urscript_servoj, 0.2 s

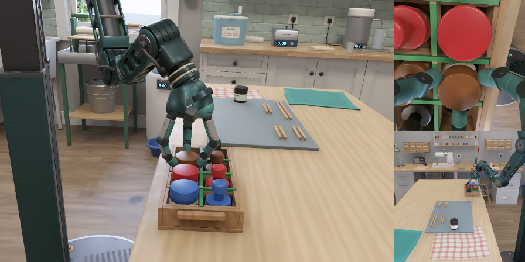R joints 76 25 95 19 -84 153, 228 -460 942, -1 -1 -100, -71 71 0, 47, tips 0 -31 153, 28 16 153, -28 16 152. Torso joints 734. Base. Camera 35 -1094 1251, 30 89 -35, 95 -30 4
servoj([1.3296, 0.4376, 1.6500, 0.3324, -1.4698, 2.6664])
rq_move(174)
set_thumb([0.000, -0.031, 0.153])
set_index([0.028, 0.016, 0.153])
set_middle([-0.028, 0.016, 0.152])
set_torso([0.734])
set_base([0.000, 0.000, 0.0000])

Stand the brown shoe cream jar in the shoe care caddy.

servoj([1.3295, 0.4367, 1.6493, 0.3322, -1.4691, 2.6661])
rq_move(167)
set_thumb([0.000, -0.033, 0.153])
set_index([0.029, 0.017, 0.153])
set_middle([-0.029, 0.017, 0.153])
